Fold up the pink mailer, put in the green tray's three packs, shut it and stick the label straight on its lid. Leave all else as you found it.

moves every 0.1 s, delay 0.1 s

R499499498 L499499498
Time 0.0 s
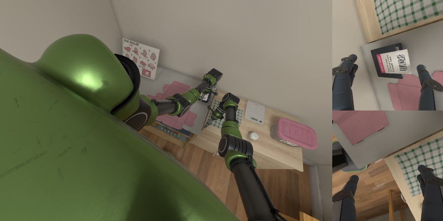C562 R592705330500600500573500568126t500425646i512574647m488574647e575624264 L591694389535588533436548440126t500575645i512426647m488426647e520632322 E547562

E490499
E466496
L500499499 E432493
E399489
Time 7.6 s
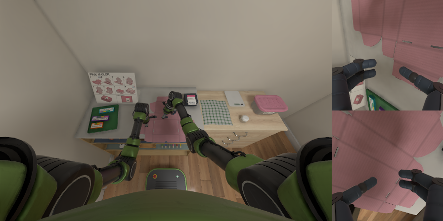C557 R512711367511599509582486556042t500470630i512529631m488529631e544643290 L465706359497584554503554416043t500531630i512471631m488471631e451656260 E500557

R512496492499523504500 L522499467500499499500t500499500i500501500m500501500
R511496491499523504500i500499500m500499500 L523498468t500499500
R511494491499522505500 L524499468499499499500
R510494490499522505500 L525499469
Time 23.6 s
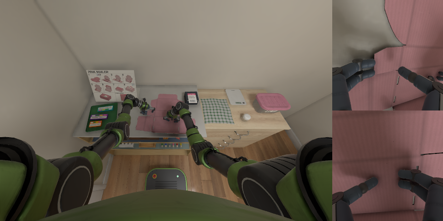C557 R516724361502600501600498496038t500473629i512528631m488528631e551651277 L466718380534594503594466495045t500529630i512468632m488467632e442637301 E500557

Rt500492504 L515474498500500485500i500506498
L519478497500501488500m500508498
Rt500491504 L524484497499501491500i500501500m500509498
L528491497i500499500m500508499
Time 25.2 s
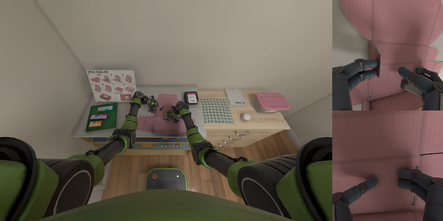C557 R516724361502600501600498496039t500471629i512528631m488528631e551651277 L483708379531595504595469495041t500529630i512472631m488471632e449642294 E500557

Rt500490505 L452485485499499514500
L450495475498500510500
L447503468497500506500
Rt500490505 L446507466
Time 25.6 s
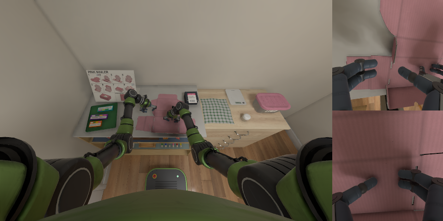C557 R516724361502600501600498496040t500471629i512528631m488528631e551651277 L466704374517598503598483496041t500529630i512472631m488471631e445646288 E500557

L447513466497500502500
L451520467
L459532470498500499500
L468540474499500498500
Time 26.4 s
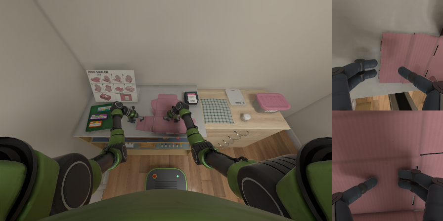C557 R516724361502600501600498496039t500471629i512528631m488528631e551651278 L442718357517599500598483497041t500529630i512472631m488471631e439651276 E500557

hold
Rt500489506
hold
L500500500
L499501501
hold
Rt500489505
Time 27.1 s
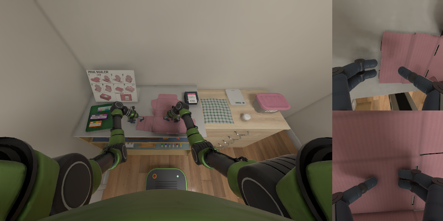C557 R516724362502600501600498496039t500471630i512528631m488528631e551651278 L442718357517599500599483497041t500529630i512472631m488471631e439651276 E500557

hold
hold
L501511500500500497500
R500510496 L502521500499500495500
L505521500499500495500
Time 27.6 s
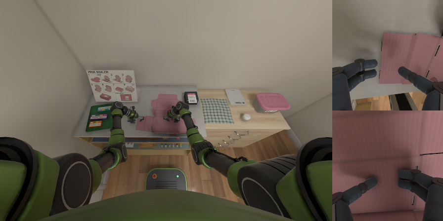C557 R516724362502600501600498496040t500471630i512528631m488528631e551651278 L442719357517598500598483497041t500529630i512472631m488471631e438651277 E500557

R499510496 L508512500
L510504499
Rt500488505 L510503498i500499500
L508502498
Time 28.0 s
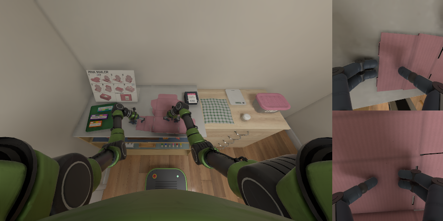C557 R516724362502600501600498496039t500472630i512528631m488528631e551651278 L444724357521598499598479497040t500529630i512473630m488472630e438650279 E500557

L505501499500500499500
L504497499500501497500
Rt500487505 L503491499500501494500m500503501
L504484499500500488500i500502500
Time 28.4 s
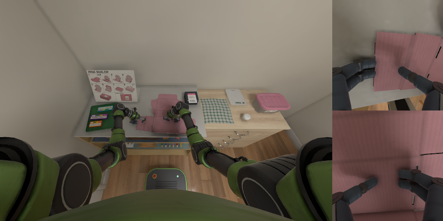C557 R516724362502600501600498496039t500472630i512528631m488528631e551651278 L445723357522598499598478497043t500529630i512470631m488469631e438650278 E500557

L504477499499500483500i500504500
Rt500486505 L507473499499500481500m500506499
L510472498499500482500i500506499m500508498
L516474498500500485500i500507499m500509498
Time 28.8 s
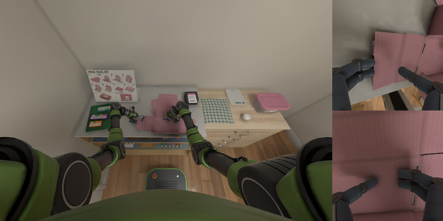C557 R516724362502600501600498496039t500472629i512528631m488528631e551651278 L446717357537593499593463497045t500529630i512468632m488467632e436649279 E500557

Rt500485505 L520477498500500488500i500508498m500510497
L525483498499500491500
L528491498499500493500i500505499m500507499
Rt500485505 L526506498500500497500i500502501
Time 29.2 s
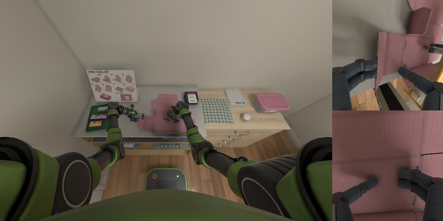C557 R516724362502600501600498496039t500472629i512528631m488528631e551651278 L451708357550587499587450497038t500529630i512475629m488474629e436650279 E500557

L521520498500500500500i500499502m500501502
L514533498500500502500i500495504m500498504
L509539498499501503500i500491506m500492506
L507518500i500495502m500495503
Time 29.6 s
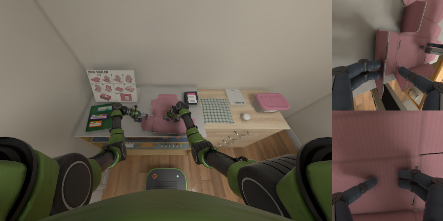C557 R516724362502600501600498496040t500471629i512528631m488528631e551650279 L458712357550586498586450497035t500529630i512477629m488478629e438650279 E500557

L510495499500500502500i500497500m500496502
Rt500485505 L516475498501500500500m500498501
L523466498501500499500
L530464498500500500500
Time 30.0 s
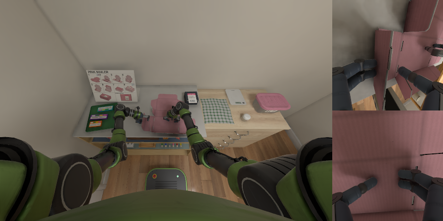C557 R516724361502600501600498496040t500471629i512528631m488528631e551651278 L461714356548587498587452497042t500529630i512471631m488470632e439651277 E500557

L535467497500500502500m500502499
L541474497500500505500i500502499m500503499
L545481497500500507500m500504499
L548490497500500508500
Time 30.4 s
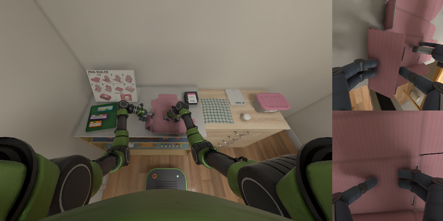C557 R516724362502600501600498496040t500471629i512528631m488528631e551651278 L471703356546589498589454497042t500529630i512472631m488470631e443653273 E500557

L543497497501500507500t500499499m500503500
L512501499501500505500t500498499i500499501m500503500
L476504501
L449511502500499500500t500497499m500503501
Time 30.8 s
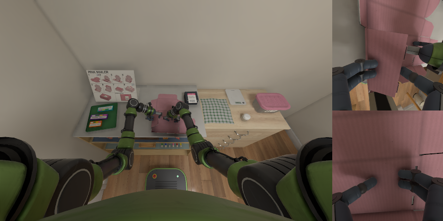C557 R516724362502600501600498496040t500470629i512528631m488528631e550651278 L484701355538593499593462496042t500531630i512473629m488472630e447654271 E500557

L440514503500499500500t500496498
Rt500487506 L447500502500500504500i500498501
L459476502500500510500t500499500i500499500m500500501
L478455501501500516500t500501501m500498500
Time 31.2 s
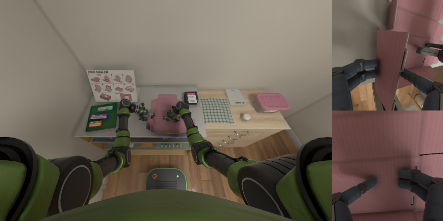C557 R516724362502600501600498496040t500470629i512528631m488528631e551651278 L467704356536593499593464497038t500528629i512472631m488474631e444653272 E500557

L493448500500500518500
L501460499500500513500i500501500
L502478500500500507500
L500493500
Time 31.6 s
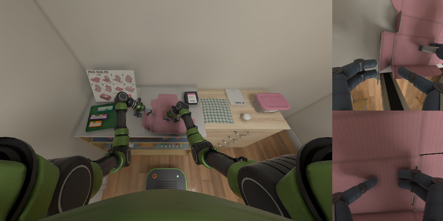C557 R516724362502600501600498496040t500471630i512528631m488528631e550651278 L461689356519598500598481496039t500529630i512471631m488472631e444653273 E500557

hold
hold
hold
hold
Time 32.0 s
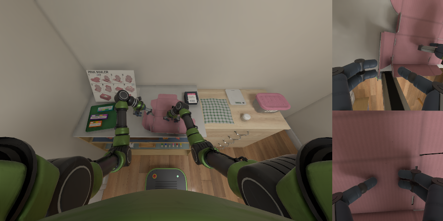C557 R516724362502600501600498496040t500471630i512528631m488528631e551651278 L461687356517598500598483496039t500529630i512472631m488472631e444653273 E500557

R501489498499502499500
R503468499499504500500t500487505 L503500501
R509450498500508501500 L520500505500499504500
R516441495501511501500t500506497 L541499509500499507500
R526448484501515501500t500511496 L558500512501499510500
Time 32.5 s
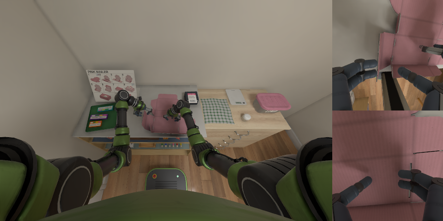C557 R517716361501600500600499492052t500459635i512528631m488528631e552651274 L463687356517599499599483497039t500529630i512472631m488472631e445652272 E500557

R532457476501518501500t500511496 L563504514501499511500
R530472469502520502500t500506497 L557518513501499511500
R524484466504521502500 L547533511500499509500
R517496463506521502500 L530549507500500507500
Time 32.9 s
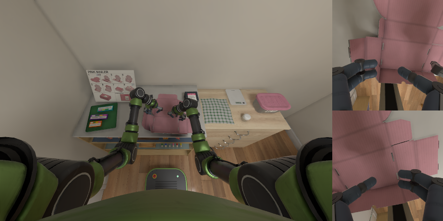C557 R526701355499600502596501474041t500470630i512528631m488528631e555655264 L482689361504600500600496498039t500529630i512472631m488472631e452651277 E500557

R512502461506522502500 L516558504501500504500
R510505460507522502500 L506564500501500503500
R510506459507521502500 L502563499501500502500
R511507459507521502500 L501553499
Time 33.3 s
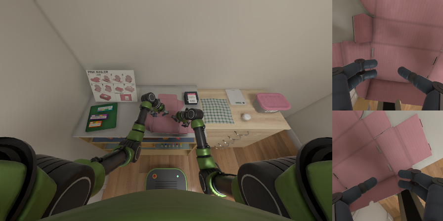C557 R531700343498600509587506450040t500471629i512528631m488528631e558658244 L490707363497600499600503498039t500529630i512472631m488472631e456650279 E500557

R511507460507521502500 L501541499
R511507460507521502500 L501530499
R511508461507521502500 L500523499
R510515469507518502500 L500514499
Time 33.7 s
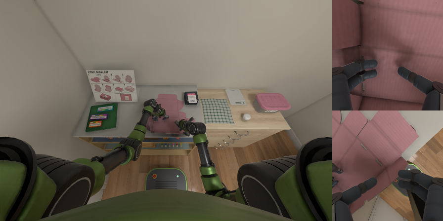C557 R534702330499598517572513431040t500471629i512528631m488528631e562656223 L490723364496600499600504498039t500529630i512472631m488472631e457649281 E500557

R509522480506515501500 Lt500502502
R505520491504509501500 Lt500503503
R502512498502505500500 Lt500504503
R500504500 Lt500505504
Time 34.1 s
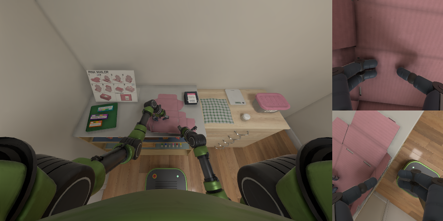C557 R538708323501597524557520420040t500471629i512528631m488528631e565653211 L491725365497600500600503498037t500526627i512472630m488472630e457648284 E500557

hold
Lt500506505i500499500
hold
Lt500507506i500499501
Lt500508506
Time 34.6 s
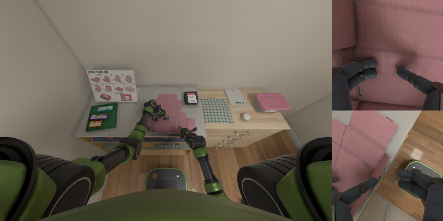C557 R538709322501597525556520420040t500471629i512528631m488528631e566652210 L491724365498600500600502498037t500526627i512472630m488472630e457648283 E500557

R499500502 Lt500508506
Lt500509506
Lt500509507
Lt500510507
hold
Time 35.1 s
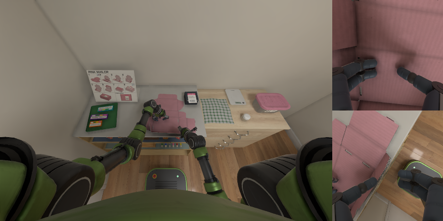C557 R538709323501597525556520420040t500471629i512528631m488528631e566653211 L491724365498600500600502498038t500527629i512472631m488472630e457648284 E500557

Lt500511506i500500499
hold
R501506506 Lt500511506
R503515514 Lt500512506
R504524520500501500500
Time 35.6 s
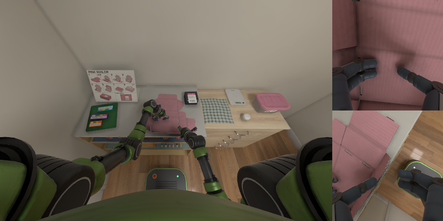C557 R538710323501597525556520420040t500471629i512528631m488528631e566653211 L491724365499600501600502498038t500527629i512472630m488472630e457648284 E500557

R503530522
R502525524500497499500 Lt500513505
R501512529500489497500
R498499532500483496500
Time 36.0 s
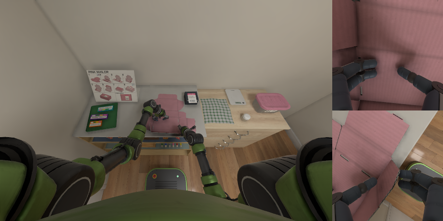C557 R539719330501597525557520420040t500471629i512528631m488528631e563655218 L491724365499600501600501498039t500528629i512472630m488472630e457648284 E500557

R494493531500480495500
R490491526500478495500 Lt500513506
R488492521499478494500
R486493516499478494500
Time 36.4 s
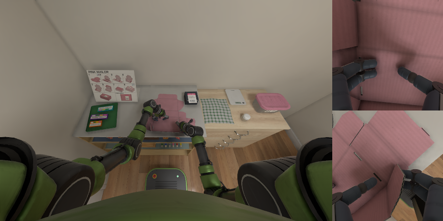C557 R537717340501597525575516436040t500471629i512529631m488528631e561657228 L491724365499600501600501498039t500528629i512472630m488472630e457648283 E500557

R484495513499478494500i500498499
R482496509500478495500 Lt500514506
R482497507500478495500
R481498505500478495500
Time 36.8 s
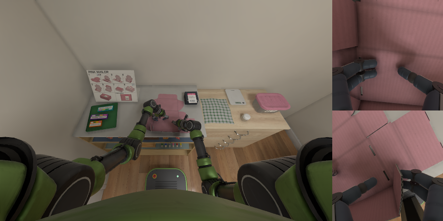C557 R532715344502597525590510457040t500471629i512529631m488528631e560658237 L491724365499600500600501497039t500528629i512472630m488472630e457648283 E500557

R480499504499478495500
R478500502499478494500
R475500500499478494500
R472502496499479495500i500501500 Lt500515506
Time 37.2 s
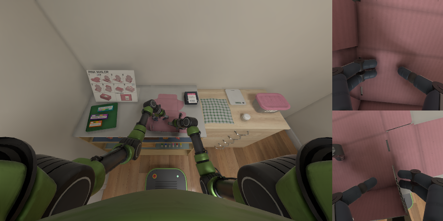C557 R525714345502597526598503482040t500471629i512527630m488529631e559658243 L490724365499600501600501497039t500528629i512472630m488472630e457648283 E500557

R469505492499479495500
R470506488499482496500
R475505485499487497500
R490492488500494499500
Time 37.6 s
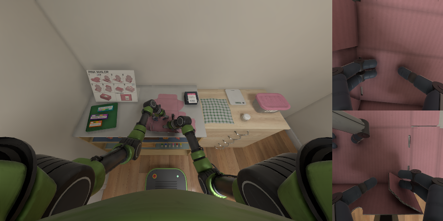C557 R515716342501597525600497505041t500471629i512528630m488529631e558658247 L491724365499600500600501497040t500529629i512472630m488472630e457648283 E500557

R511475493500502501500m500498499 Lt500515506
R524464506496507502500
R526465521489508502500
R524471536484506502500
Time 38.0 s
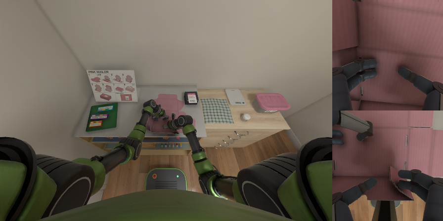C557 R517708340501597523600498504040t500471629i512528630m488528630e558658245 L491724365499600501600501497040t500529629i512472630m488472630e457648284 E500557

R524477545481505503500m500501500 Lt500515506
R529483548483504504500m500501500
R536491548488504506500
R542500545494504507500
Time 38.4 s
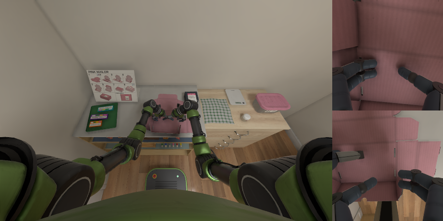C557 R526700354498600504600502498040t500471629i512528630m488528630e556656264 L491724365499600500600501497040t500529629i512472630m488472630e457648283 E500557

R546506544498504508500
R544514541500503508500
R539524538502502507500
R530537532503502506500
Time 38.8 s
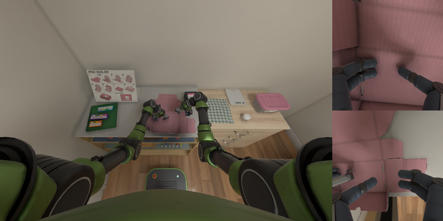C557 R540703368489599500599511494040t500471629i512528630m488528630e560651280 L490724365499600500600501497040t500529629i512472630m488472630e457648283 E500557

R521548525504501505500
R512545516504501503500
R506529508
R502513503
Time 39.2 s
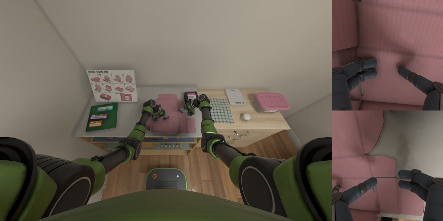C557 R546717376483598504598517493040t500471629i512528630m488528630e564646289 L490724365499600500600501497040t500529629i512472630m488472630e457648283 E500557

R501503501501500500500
Lt500516506
hold
hold
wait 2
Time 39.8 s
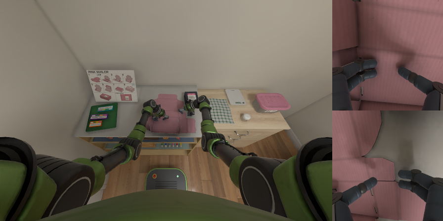C557 R547719377483598505598517493040t500471629i512528630m488528630e564645290 L490724365499600500600501497040t500529629i512472630m488472630e457648283 E500557

R501501500
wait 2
R501512500500500503500
R501522500501499505500
R498521500 L501511498
R493512501 L502511498
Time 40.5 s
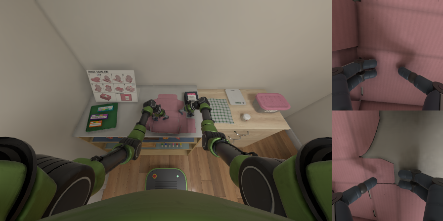C557 R547723376480598506598521494040t500471629i512528630m488528630e565644291 L491724365499600500600501497040t500529629i512472630m488472630e457648283 E500557

R491504501500500501500m500500501
R490503500i500500501
R493503500
R495502500m500501502
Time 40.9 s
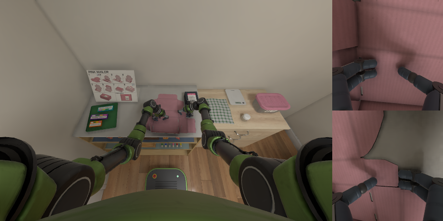C557 R544724377479598506597522494040t500471629i512528630m488528629e565643293 L491724365499600501600501497040t500529629i512472630m488472630e457648283 E500557

R497498500500500503500m500500502
R498493499500500506500m500499502
R497485499501499512500i500498500m500498502
R496478499501499517500
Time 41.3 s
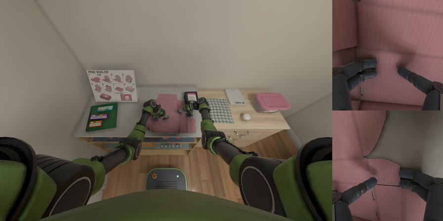C557 R544722377475597506597525494043t500471629i512530632m488531632e565644292 L491724365499600500600501497039t500528629i512472630m488472630e457648283 E500557

R494474500501499519500i500496499m500496500
R491473500501499517500i500495498m500494499
R486475500501499514500i500494498
R482478501501499512500i500497499m500492498 Lt500518506
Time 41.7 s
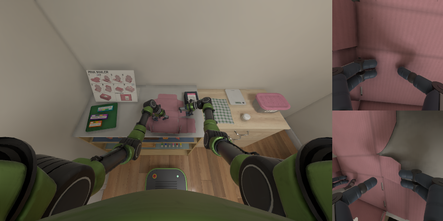C557 R542714377457590507590543495043t500471629i512528631m488533633e567643292 L490724365499600500600501497039t500528629i512472630m488472630e456648283 E500557

R477484501501500509500i500501500m500490498
R472491501500500507500i500501500m500491498
R465499501500500502500m500493500
R458507502499500496500i500503502m500497502 Lt500518506
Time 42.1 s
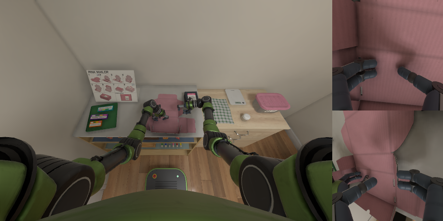C557 R535707378449586508586551496036t500471629i512524628m488524627e566644291 L490724365499600501600501498039t500528629i512472630m488472630e457648284 E500557

R453516502499501489500i500506504m500500504
R451522502499501484500m500506506 Lt500518506
R456526503499501482500i500501500m500505503 Lt500518506
R465529502499501484500m500505502
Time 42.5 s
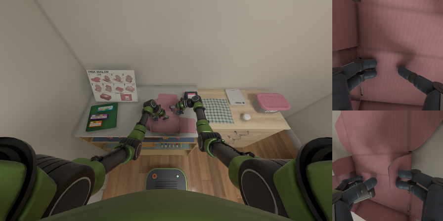C557 R520712378461592506592539495038t500471629i512528631m488524631e560645290 L491724365499600500600501497040t500529629i512472630m488472630e457648283 E500557

R490509501500501493500m500504501
R517484500501500501500
R539469499501500503500m500502500
R550469497500500499500
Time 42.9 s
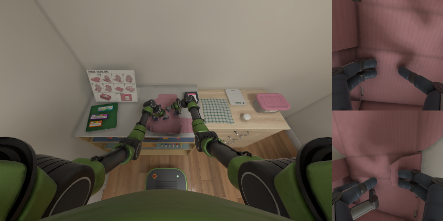C557 R518714378469595506595532494040t500471629i512528631m488528632e556644291 L491724365499600500600501497040t500529629i512472630m488472630e458648283 E500557

R550473494499500491500m500500499
R548477490498501485500
R547486480497501486500
R548495471497501490500 Lt500516506
